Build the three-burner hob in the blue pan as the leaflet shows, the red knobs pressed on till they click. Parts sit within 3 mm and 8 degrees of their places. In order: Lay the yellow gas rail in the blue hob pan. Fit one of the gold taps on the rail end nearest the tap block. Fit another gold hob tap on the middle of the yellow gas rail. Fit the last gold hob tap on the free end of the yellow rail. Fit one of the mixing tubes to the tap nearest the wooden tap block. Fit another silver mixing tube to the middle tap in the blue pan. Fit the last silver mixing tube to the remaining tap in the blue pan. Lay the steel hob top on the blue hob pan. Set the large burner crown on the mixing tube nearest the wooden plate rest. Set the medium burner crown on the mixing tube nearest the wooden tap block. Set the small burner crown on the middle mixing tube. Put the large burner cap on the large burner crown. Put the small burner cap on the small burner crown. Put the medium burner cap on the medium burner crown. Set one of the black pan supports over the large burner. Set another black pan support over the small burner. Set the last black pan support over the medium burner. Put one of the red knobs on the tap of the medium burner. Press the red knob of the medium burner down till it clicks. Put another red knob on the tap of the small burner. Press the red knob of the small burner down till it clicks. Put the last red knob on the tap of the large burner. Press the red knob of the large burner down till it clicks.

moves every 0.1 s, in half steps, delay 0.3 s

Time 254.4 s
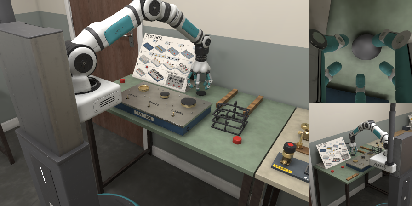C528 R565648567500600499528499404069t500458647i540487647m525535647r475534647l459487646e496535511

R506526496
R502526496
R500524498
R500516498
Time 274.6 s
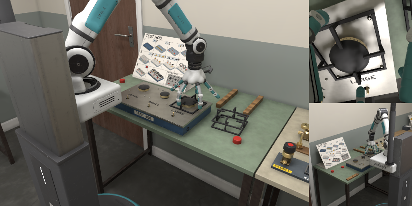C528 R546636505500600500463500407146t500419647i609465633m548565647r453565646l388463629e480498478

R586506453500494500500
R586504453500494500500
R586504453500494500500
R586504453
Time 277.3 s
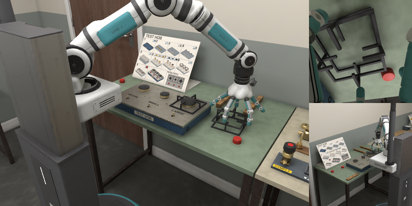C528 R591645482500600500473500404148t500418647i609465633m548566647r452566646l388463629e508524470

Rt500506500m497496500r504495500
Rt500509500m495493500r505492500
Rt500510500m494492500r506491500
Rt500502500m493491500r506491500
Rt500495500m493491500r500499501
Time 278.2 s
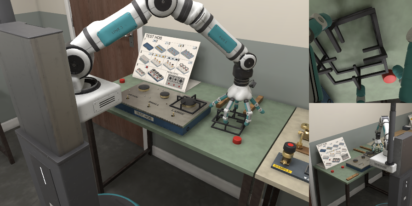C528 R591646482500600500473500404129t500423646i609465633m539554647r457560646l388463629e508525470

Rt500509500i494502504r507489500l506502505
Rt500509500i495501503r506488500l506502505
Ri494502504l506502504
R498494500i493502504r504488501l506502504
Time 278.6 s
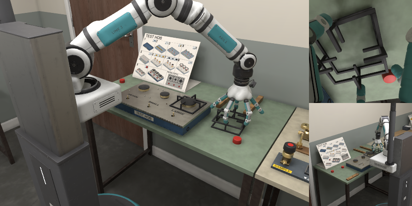C528 R591646482500600500473500404127t500425647i606466636m538553648r458560647l393465634e508524470

R498474500
R498452500i494502503l506502503
R496438500i494502503l505502503
R492438502i494502503l505502503
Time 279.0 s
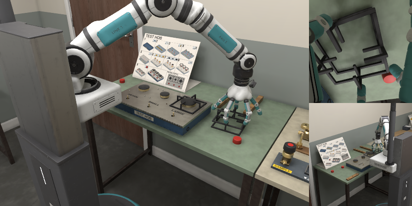C528 R591645482500600500473500404124t500425647i598468641m536550647r459560646l401467640e508524470

R486444508l505502502
R478454513
R463466523500502500500
R449474532
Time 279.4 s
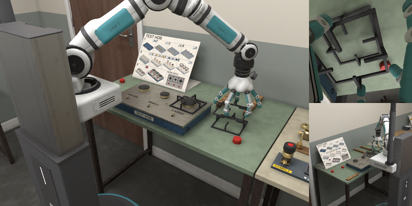C528 R590635482500600500473500404124t500425647i591471644m536550647r458560646l406469643e504519469

R435484538500502500500
R429490542500504500500
R427494544
R426494546500504502500
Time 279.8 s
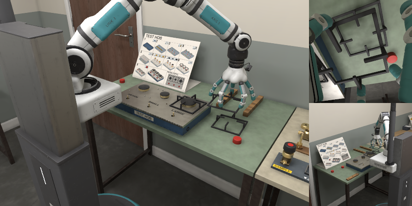C528 R585628486500600500472500404124t500425647i589471645m536550647r459560646l409471644e497511471

R427494544
R427494544502504500500
R427496544502504500500
R427496544
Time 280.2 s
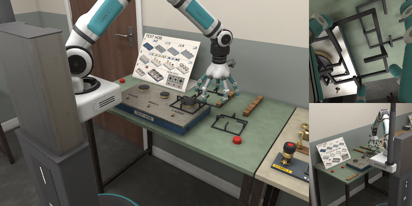C528 R568626496501600499469499405124t500425647i589471645m536550647r459560646l409471644e488503475

R427496544500502502500
R429494544500504502500
R429494542500504502500
R427494542
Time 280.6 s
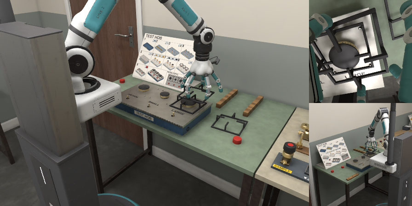C528 R554626505501600500467500406124t500425647i589471645m536550647r459560646l409471644e479497477

R427494544502504500500
R429494544r504487501l502501501
R429496542500504502500
R435498540
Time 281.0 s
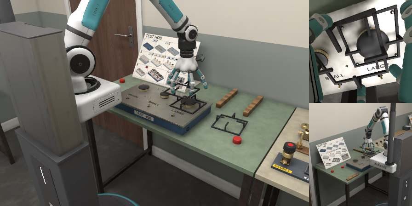C528 R538625514500600499465499406124t500425647i589471645m536550647r459560646l409471644e471493480

R455510529
R476522511
R490518502
R498504498502502500500
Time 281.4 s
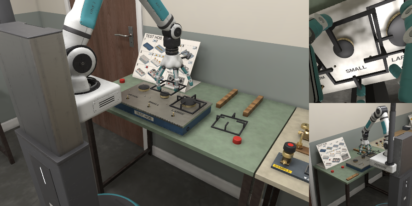C528 R521625525500600499462499407124t500425647i589471645m536550647r458560646l409471644e463490482

hold
hold
hold
hold
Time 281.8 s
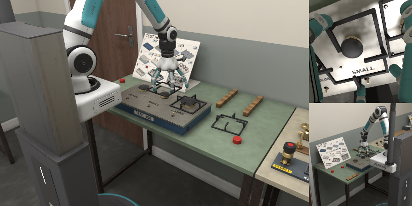C528 R518628527500600499462499408124t500425647i589471645m536550647r458560646l409471644e463491484

hold
R502498496
hold
hold
hold
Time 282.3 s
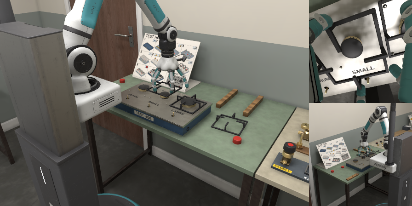C528 R518628527500600499461500408124t500425647i589471645m536550647r458560646l409471644e463491484

R500520500500498500500
R500540500
R500538500
R500526498
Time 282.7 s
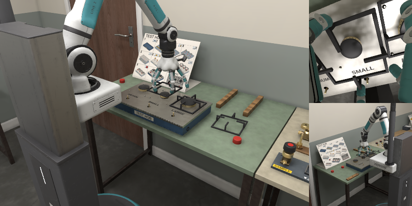C528 R518628527500600500461500408124t500425647i589471645m536550647r458560646l409471644e464491484

R500520498
R498518498
R500510498
hold
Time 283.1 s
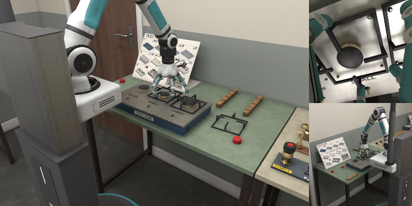C528 R518637527500600499462499407124t500425647i589471645m536550647r458560646l409471644e468494487

hold
hold
Rt500506501r503491501l501500501
Rt500502500r501497500
Rt500499500r500501500l501500500
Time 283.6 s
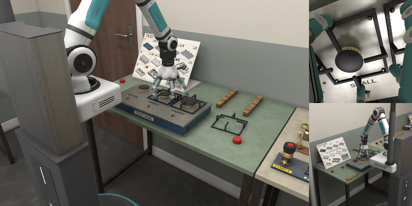C528 R518639527500600499462499407125t500424647i589471645m536550647r458560646l409470644e470495489

Rm501501500l500501500
Rt500499500r499500500
Rm501502500r499500500
Rt500497500m502503500r497502500l501500500
Rt500493500i508497496m505507500r495506500l494497496
Ri515495491m507510499r496504500l488496493
Ri518494489m508511499l487496492
Rt500500501i514496490l487496491
Rt500502500i509497492l490496492
Rl492497494
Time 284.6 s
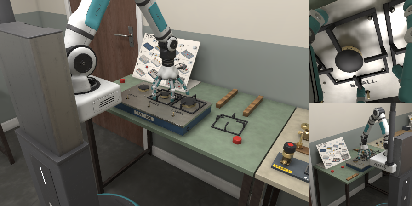C528 R518639527500600499462500407140t500417646i596469642m541557647r453566646l403469641e470495489

Rt500502500i505498495m501501500r500499500
Rt500502500
hold
hold
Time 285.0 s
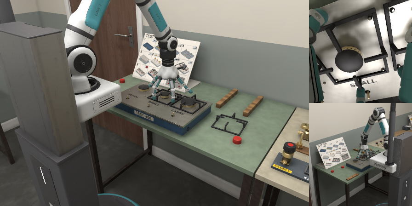C528 R518639527500600499462500407146t500418647i607465634m547565647r453566646l389464631e470495489

R500474498i502499498
R500450498
R508442492
R521452485500498500500t500499500r499501500
R545472471i504499496
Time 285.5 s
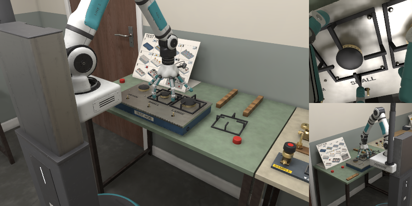C528 R518635527500600499462500407145t500420647i608465633m547565647r453565646l387463629e469494488

R567494456500498500500t500499500
R580508447500496500500
R584510445500496500500
R584510445500496500500
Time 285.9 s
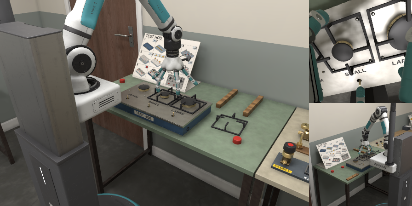C528 R523627524500600500463500407146t500419647i608465633m547565647r452566646l387463629e466491483

R582510445
R582512445500496498500
R584512447
R584512447498496498500
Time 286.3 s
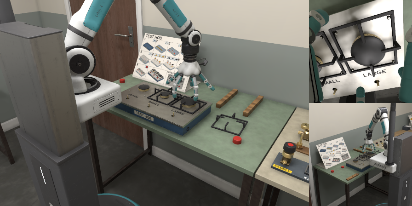C528 R544630511499600500466500406146t500419647i608465633m547565647r452566646l387463629e476496480

R582510445
R582510445500496500500
R584512445
R584512447500496498500
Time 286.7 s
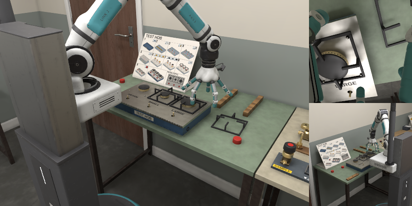C528 R562633500500600499468499405146t500419647i608465633m547565647r452566646l387463629e487503477

R580512449
R570516454500498498500
R555524464500498498500
R531534479
